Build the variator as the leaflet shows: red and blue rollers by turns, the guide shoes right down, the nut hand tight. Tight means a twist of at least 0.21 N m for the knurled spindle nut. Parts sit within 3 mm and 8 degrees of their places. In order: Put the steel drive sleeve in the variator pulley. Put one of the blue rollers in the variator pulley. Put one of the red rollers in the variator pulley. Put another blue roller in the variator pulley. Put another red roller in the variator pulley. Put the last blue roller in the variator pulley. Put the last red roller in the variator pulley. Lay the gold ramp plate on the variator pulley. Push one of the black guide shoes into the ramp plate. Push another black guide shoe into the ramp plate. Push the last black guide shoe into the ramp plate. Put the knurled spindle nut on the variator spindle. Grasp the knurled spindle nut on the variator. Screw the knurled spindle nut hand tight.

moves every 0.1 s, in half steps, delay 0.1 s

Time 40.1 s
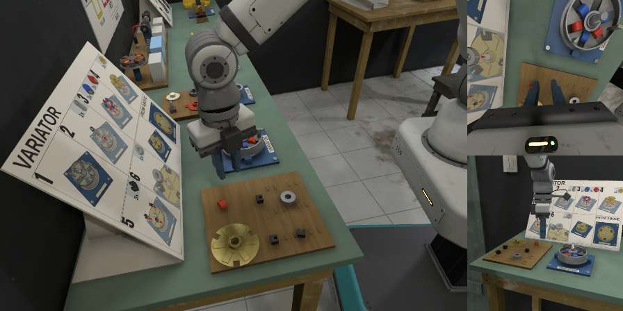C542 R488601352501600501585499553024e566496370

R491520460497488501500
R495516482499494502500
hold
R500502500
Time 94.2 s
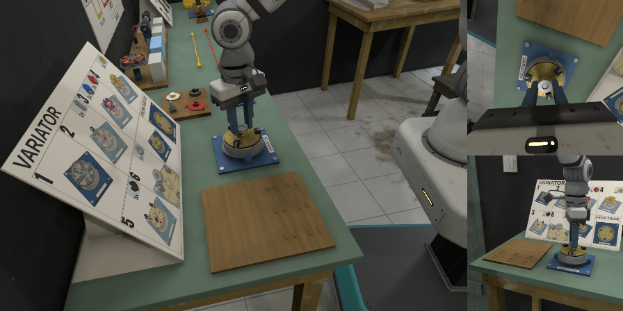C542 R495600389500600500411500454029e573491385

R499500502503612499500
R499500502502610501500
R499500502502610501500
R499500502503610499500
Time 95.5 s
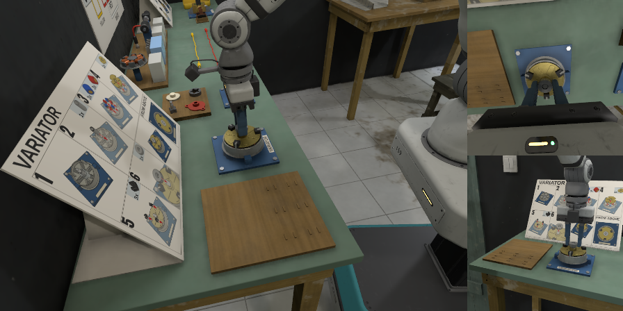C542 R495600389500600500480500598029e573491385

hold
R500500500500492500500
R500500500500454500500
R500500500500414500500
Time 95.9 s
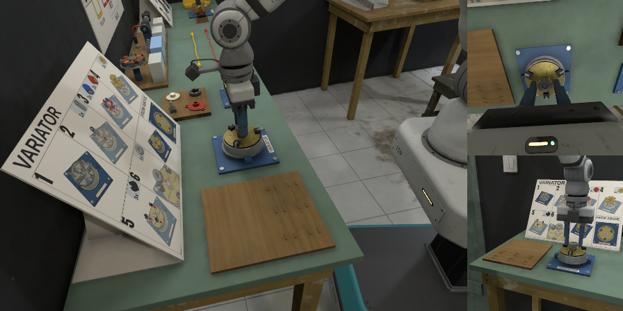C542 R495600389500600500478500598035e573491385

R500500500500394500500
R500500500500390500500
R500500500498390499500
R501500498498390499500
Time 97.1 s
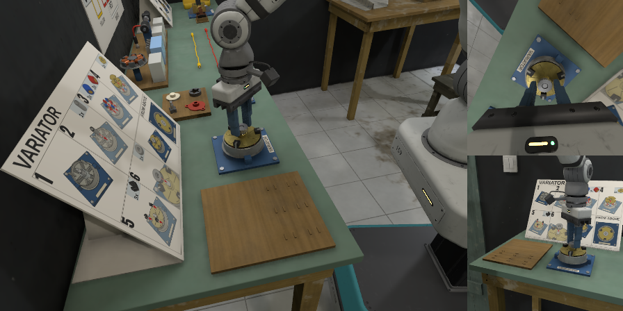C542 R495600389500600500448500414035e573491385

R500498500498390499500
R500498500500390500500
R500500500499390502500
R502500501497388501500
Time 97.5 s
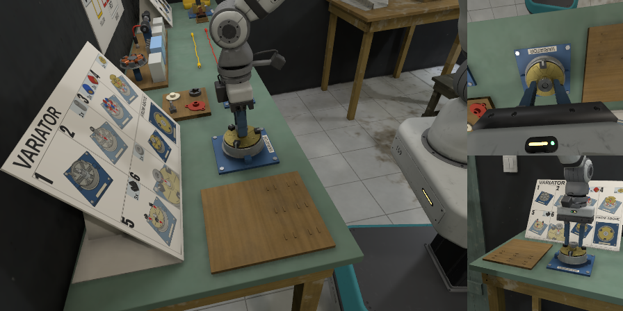C542 R495600389500600500528500404035e573491385

R502500501500390500500
R500500500500390500500
R501500498500390500500
R500500500500390500500
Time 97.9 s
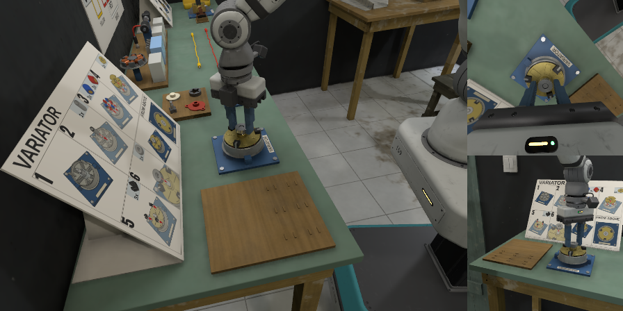C542 R495600389500600500590500456035e573491385

R500498500500390500500
R500498500498390499500
R500500500498390499500
R500500500497390501500
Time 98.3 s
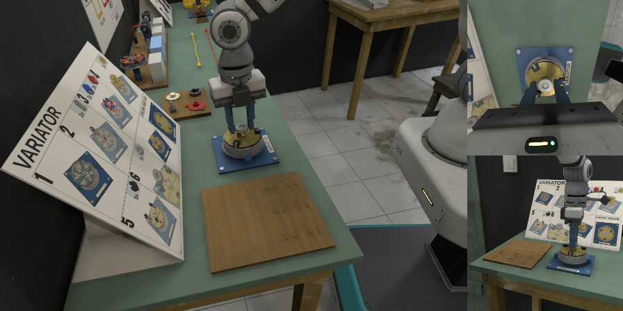C542 R495600389500600500593500536035e573491385

R500500500499390502500
R500498500499398502500
R500500500500436500500
R500500500500476500500
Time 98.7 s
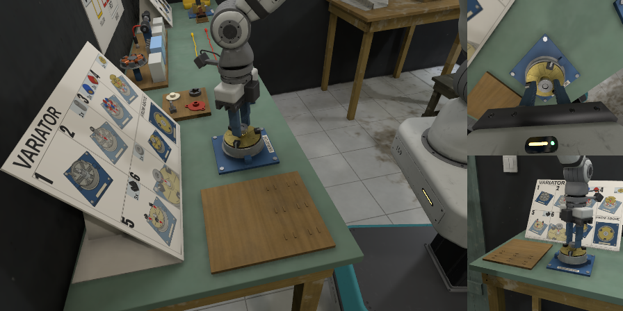C542 R495600389500600500538500592035e573491385

hold
R502498501500500500465
hold
R500500500
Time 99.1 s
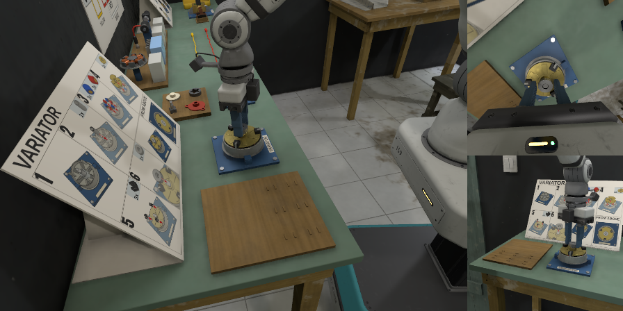C542 R495600389500600500528500596035e573491385

hold
R500500500500508500500
R500500500500546500500
R500500500500588500500
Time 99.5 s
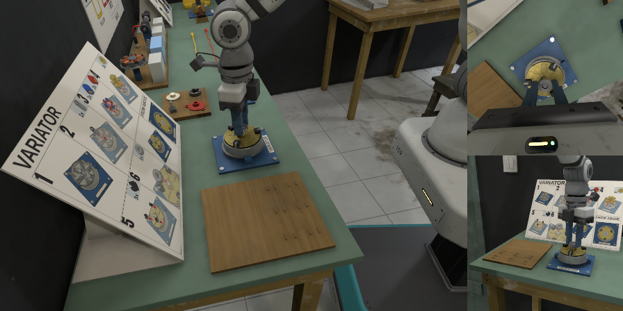C542 R495600389500600500530500595029e573491385

R500500500500608500500
R500500500500610500500
R500500500501610498500
R500500500503610499500
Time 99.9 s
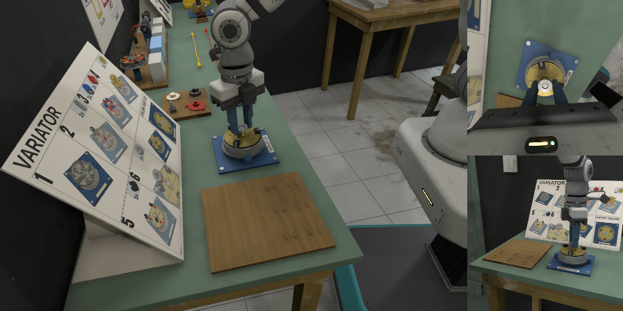C542 R495600389500600500586500551029e573491385

R500500500503610499500
R500500500500610500500
R500500500500610500500
R500500500500610500500
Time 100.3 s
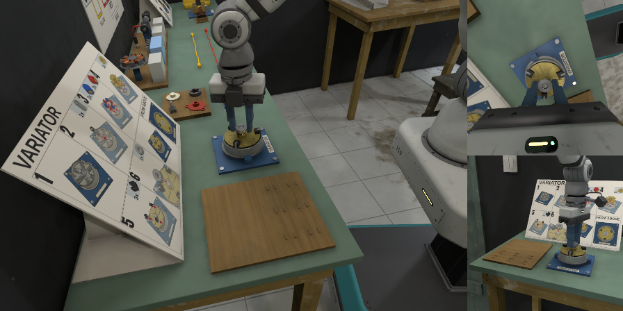C542 R495600389500600500596500471029e573491385

R500500500501610498500
R500500500501610498500
R500500500500610500500
R498500499502610501500
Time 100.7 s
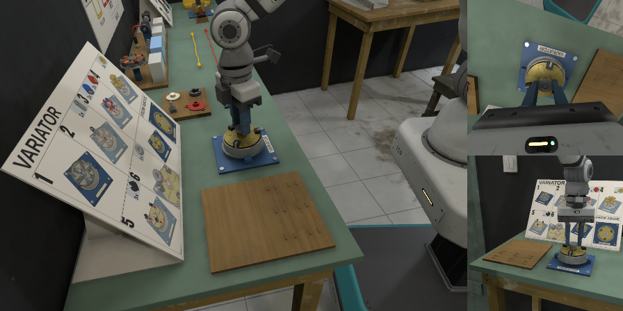C542 R495600389500600500544500410029e573491385

R498500499502610501500
R500500500502610501500
R500500500502612501500
R500500500501612498500
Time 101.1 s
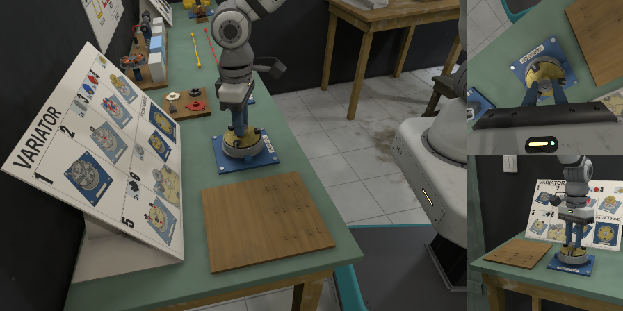C542 R495600389500600500463500407029e573491385

R500500500501610498500
R500500500503610499500
R500500500503610499500
R500500500500610500500
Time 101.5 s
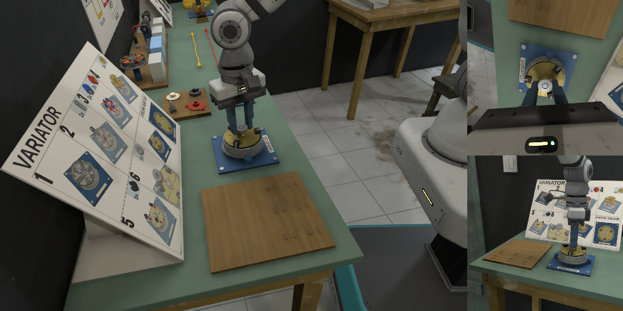C542 R495600389500600500407500465029e573491385

R500500500500610500500
R500500500500610500500
R500500500500610500500
R500500500503610499500
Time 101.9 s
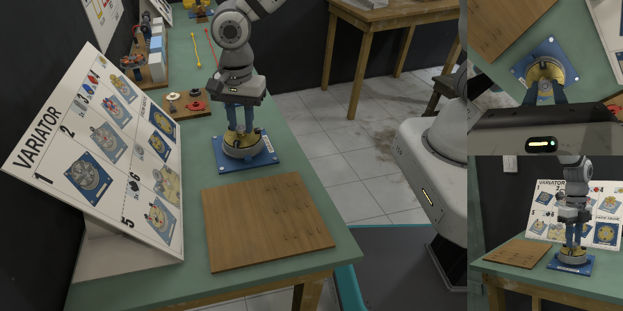C542 R495600389500600500410500545029e573491385

R500500500503610499500
R500500500502604501500
R500500500500566500500
hold
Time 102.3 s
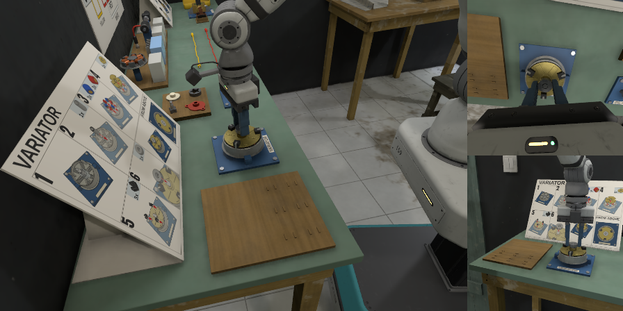C542 R495600389500600500470500596029e573491385

hold
hold
R500500500500500500510
R500500500500500500507
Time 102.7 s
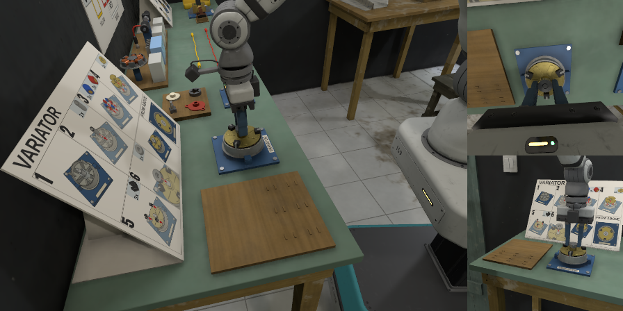C542 R495600389500600500480500598029e573491385

hold
R500500500
R500500500500476500500
R500500500499432502500
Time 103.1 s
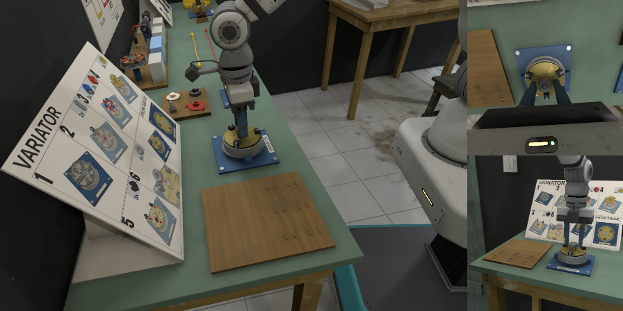C542 R495600389500600500478500598036e572491385

R500500500499402502500
R500498500500392500500
R500500500500390500500
R500500500498390499500
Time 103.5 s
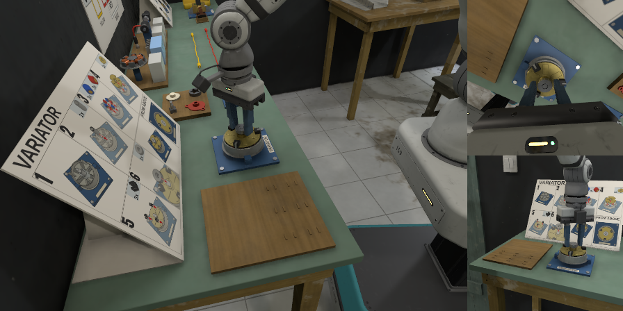C542 R495600389500600500419500559036e573491385

R500500500498390499500
R500500500498390499500
R500500500500390500500
R500498500499392502500
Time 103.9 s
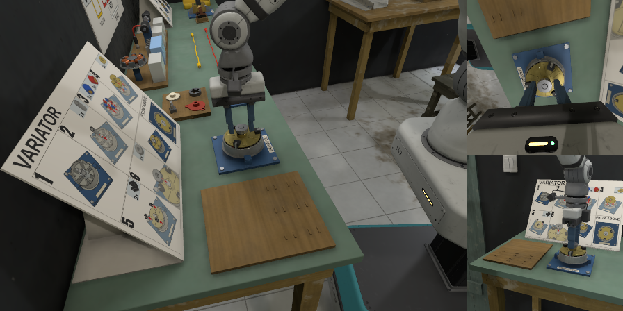C542 R495600389500600500402500481036e572491385

R500498500497392501500
R502500501498390499500
R502500501500390500500
R500500500500390500500
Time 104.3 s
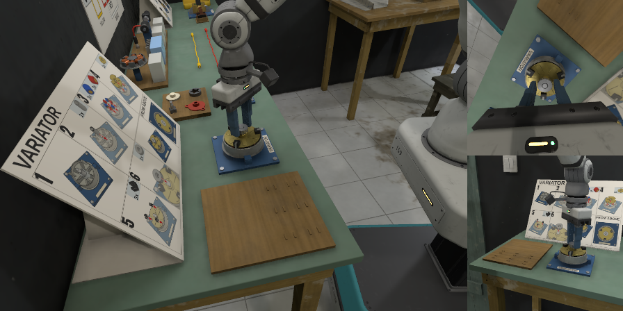C542 R495600389500600500447500415036e573491385

R500500500500390500500
R500500500500392500500
R500500500500392500500
R500500500498390499500
